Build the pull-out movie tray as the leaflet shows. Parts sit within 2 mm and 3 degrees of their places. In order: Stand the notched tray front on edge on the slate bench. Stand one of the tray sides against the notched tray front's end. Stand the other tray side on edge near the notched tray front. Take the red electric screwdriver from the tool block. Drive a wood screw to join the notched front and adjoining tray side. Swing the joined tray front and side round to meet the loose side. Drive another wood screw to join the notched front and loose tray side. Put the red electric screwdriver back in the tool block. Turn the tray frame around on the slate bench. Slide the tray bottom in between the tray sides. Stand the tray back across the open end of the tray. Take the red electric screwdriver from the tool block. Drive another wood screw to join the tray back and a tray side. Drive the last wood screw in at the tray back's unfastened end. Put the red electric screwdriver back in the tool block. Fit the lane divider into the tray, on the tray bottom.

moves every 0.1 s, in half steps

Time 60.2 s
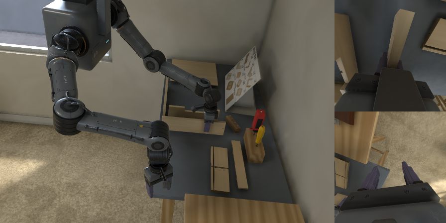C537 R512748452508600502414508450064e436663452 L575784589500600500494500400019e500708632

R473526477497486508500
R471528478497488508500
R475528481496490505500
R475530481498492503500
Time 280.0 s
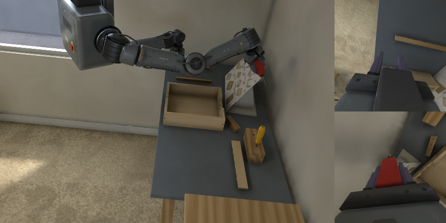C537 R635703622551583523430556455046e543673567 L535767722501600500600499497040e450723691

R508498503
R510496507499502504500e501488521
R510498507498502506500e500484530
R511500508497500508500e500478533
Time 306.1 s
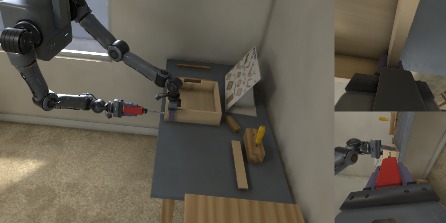C537 R480783622600500494498596470046e370742579 L528790618500600500495500400019e450709656

R526494495
R526494495
hold
R525494497
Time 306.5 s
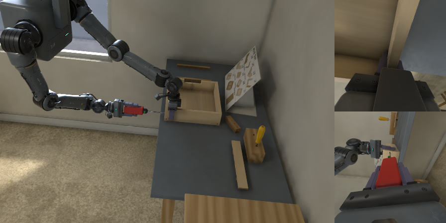C537 R480783622600500494498595470046e370742579 L529790618500600500495500400019e450709656

R525494497 L491500498
R525494497
R526494495
hold
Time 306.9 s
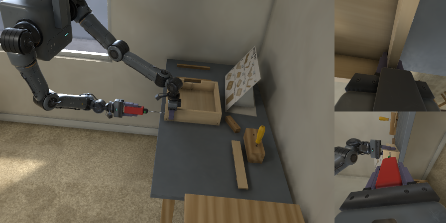C537 R481783622600500494498595470046e370742580 L529790618500600500495500400019e450709656

hold
R526494495
hold
R526494495
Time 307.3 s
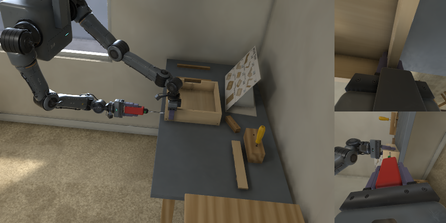C537 R481783622600500494498595470046e371742580 L529790618500600500495500400019e450709656

hold
R526494495
hold
R525494497
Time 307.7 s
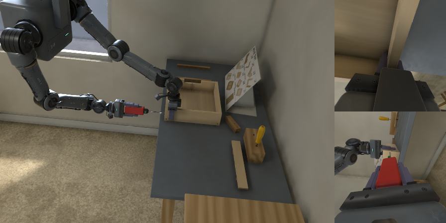C537 R482783622600500494499595470046e371742580 L529790618500600500495500400019e450709656

hold
hold
hold
hold
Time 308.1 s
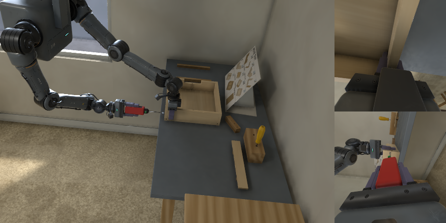C537 R482783622600500494498595470046e371742580 L529790618500600500495500400019e450709656

R526494495
R528494496
R531494496
hold
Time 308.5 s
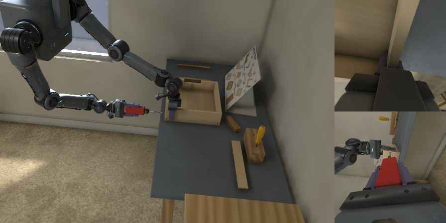C537 R482783622600500494499595470046e372742580 L529790618500600500495500400019e451709656

R531494496
R529494495
R531494496
hold
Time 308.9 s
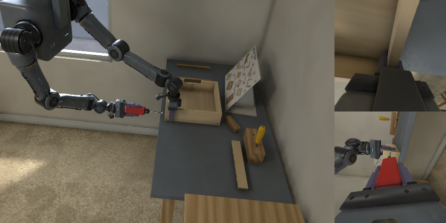C537 R483783622600499494499595470046e372742581 L529790618500600500495500400019e451709656

R531494496
hold
R532494494
hold
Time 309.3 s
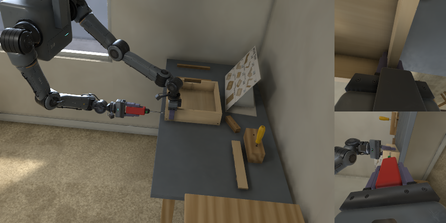C537 R483783622600499494499595470046e372742581 L529790618500600500495500400019e451709656

hold
hold
R529494495
R532494494
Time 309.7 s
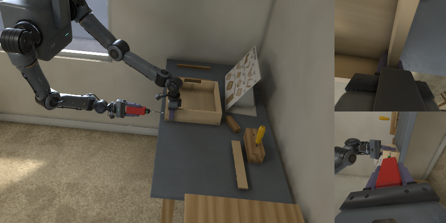C537 R484783622600499494499595469046e373742581 L529790619500600500495500400019e451709656

Re524496495
hold
hold
hold
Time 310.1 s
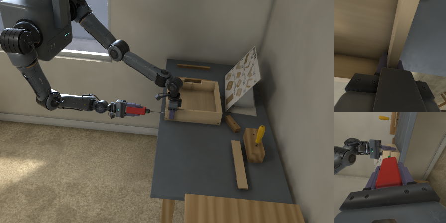C537 R484783622600500494499595469046e374742580 L529790619500600500495500400019e451709656

R529494495
hold
hold
hold
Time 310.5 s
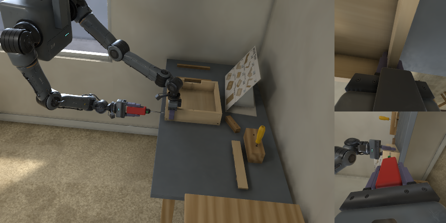C537 R484783622600500494499595469046e374741580 L529790619500600500495500400019e451709656

R529494495
R530494493
R532492494
hold
R532494494
R532494494e527494498
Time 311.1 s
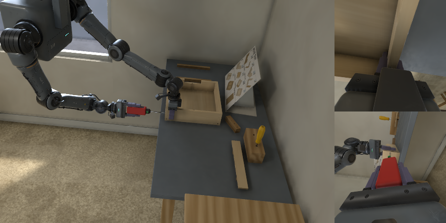C537 R484783622600499494499595469046e374741580 L529790619499600500495500400019e451708656

hold
R532492494
hold
hold
R516492495
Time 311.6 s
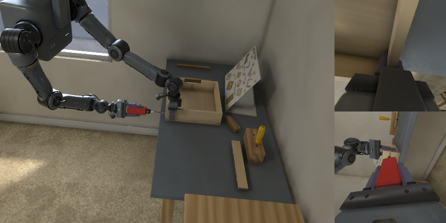C537 R485783622600500494498595469046e376741580 L529790619500600500496500400019e451709656

R500492497
R474492498
R451492495
R447492487498502499500
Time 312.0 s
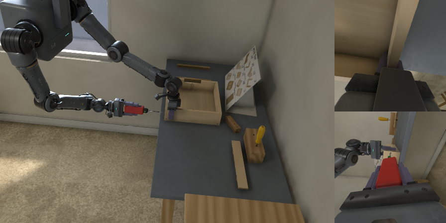C537 R479782622600501494498596471046e371743576 L528790619500600500495500400019e449711656

R463492472495504506500 L497502498500500500521
R498484440493508512500
R524480413491510518500
R540474395489510522500e511496416
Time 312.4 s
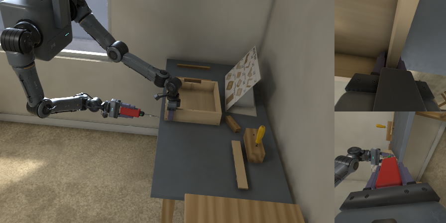C537 R477779610599510488487593467046e367744564 L527790618499600500495500400037e449711656

R543472387487512523500e516492419 L501496498
R540472387489512524500 L503482500
R535472391489510524500 L502466501
R529472392487510523500 L500446500
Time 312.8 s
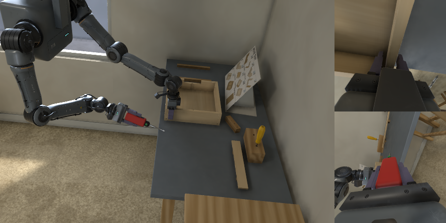C537 R485774588595525480469587462046e369742547 L528787618500600500495500400040e448713657

R526470389487510523500 L500430500
R521470390489510524500 L502424501
R518470391492508524500 L500432500
R512472391492508524500 L501450498
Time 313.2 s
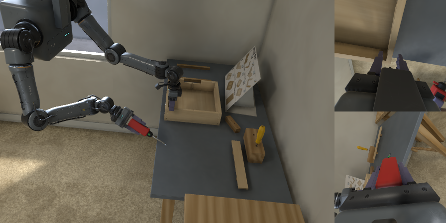C537 R491767561585542470448574457046e371738534 L528771618500600500495500400040e446715657

R508472390490508523500 L501470498
R503470394490506523500 L500486500
R498468393492506524500
R494470392492506524500
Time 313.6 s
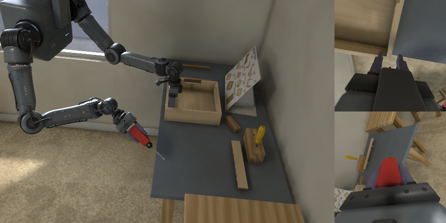C537 R492761537575555462433560456046e371732522 L527767618500600500495500400040e446715657

R490470394493506522500
R486470396493504522500
R483470397493504522500
R477468397495504524500
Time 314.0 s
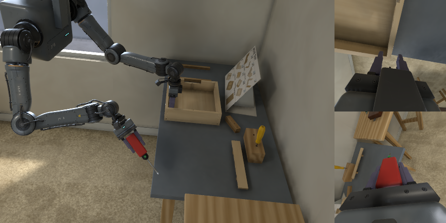C537 R489755513562565456422544455046e367730519 L527767618500600500495500400040e446715657

R473466397496504522500
R467468395494504521500
R463468394494504521500
R460466394496504522500
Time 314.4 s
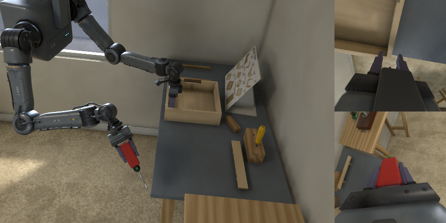C537 R481748490549573453415529456046e368734525 L527767618500600500495500400040e446715657

R457466397496504522500
R452466398494504521500
R446466399495504519500
R444466402498502519500
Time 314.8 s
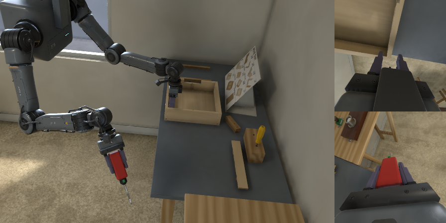C537 R471741468535579449410513458046e374733525 L527767618500600500495500400040e446715657

R447468412498502519500
R460476434498502513500
R473484457497502508500
R487492480
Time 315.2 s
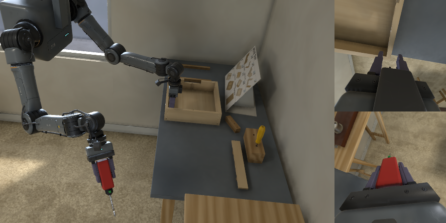C537 R461737453526581448409503459046e377730522 L527767618500600500495500400040e446715657

hold
R502496501500500500500
hold
R500498500
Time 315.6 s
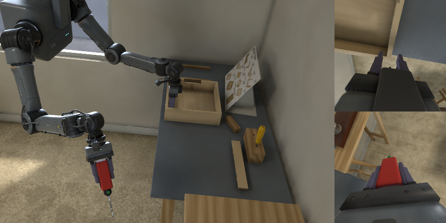C537 R461736452526582448409503459046e378730522 L527767618500600500495500400040e446715657

B501499504
B504497512
B507496522
B510494531
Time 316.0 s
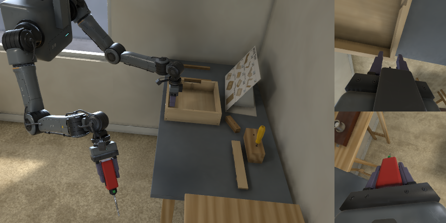C537 R466737454527582449410503457046e382730521 L528767621499600500497500400040e446715659

B513492539
B515491546
B517490553
B520488559
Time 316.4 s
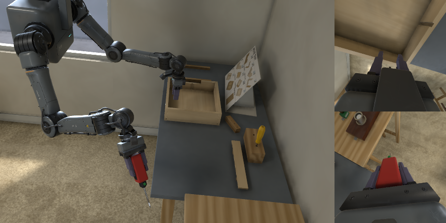C537 R497736465534582453417503444046e402730520 L533767641500600500512500401040e446715665

B522487565
B523487570
B524486574
B526486577
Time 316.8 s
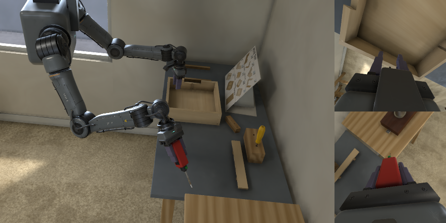C537 R537736490543582462431503427046e433730523 L535767669500600500533500406040e445715674

B527485579
L503498500 B527485580
B527485581
B526485580
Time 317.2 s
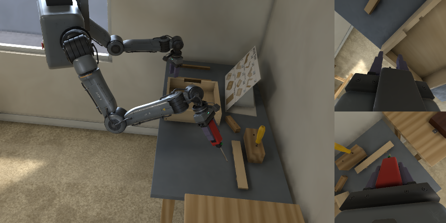C537 R576736528552582474451503413046e467730534 L530767701500600500555500417040e442715684

B525486578
B525486574
B524487570
B522488566
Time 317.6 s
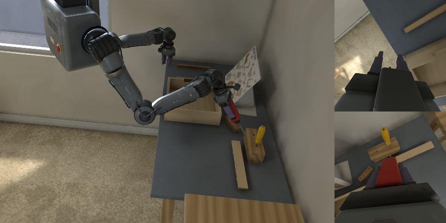C537 R602736571556582486472503404046e495730552 L518767729500600500573500432040e436715692

B520489560
B517489554
B515490547
B513492540
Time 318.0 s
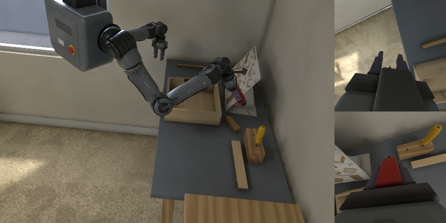C537 R615736606558582496489503401046e513730569 L505767748500600500584500445040e431715697

B510494531
B507496523
B505497514
hold
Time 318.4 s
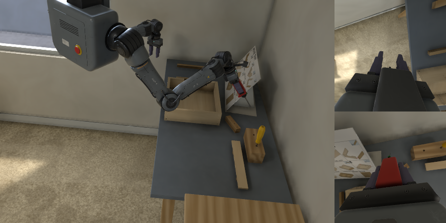C537 R618736622558582500496503400046e519730578 L499767755500600500587500451040e428715699

hold
hold
hold
hold
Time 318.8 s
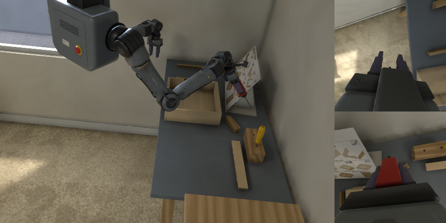C537 R618736622558582501497503400046e519730578 L499767755500600500587500452040e428715699

hold
hold
R508498483500500507500
R516498462499500514500
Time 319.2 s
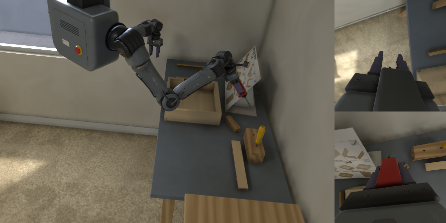C537 R619736621556583500497503400046e520730580 L499767755500600500587500452040e428715699

R529498439500500523500
R536500419501500531500
R538500411501500536500
R538498411499500534500
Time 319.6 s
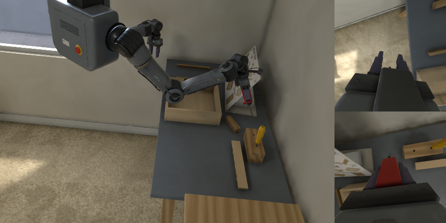C537 R626737605536593501496503400046e528723589 L499767755500600500587500452040e428715699

R539496409499500534500
R539496409501502536500
R537494415500502533500
R532494424498500529500
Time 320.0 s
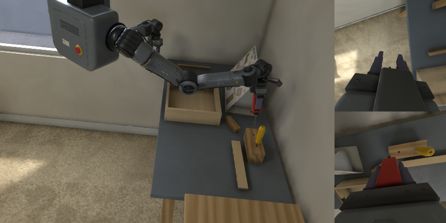C537 R634737588513599501495502400046e544705582 L499767755500600500587500452040e428715699

R522496444499500522500
R512498464500500513500
R504500485
hold
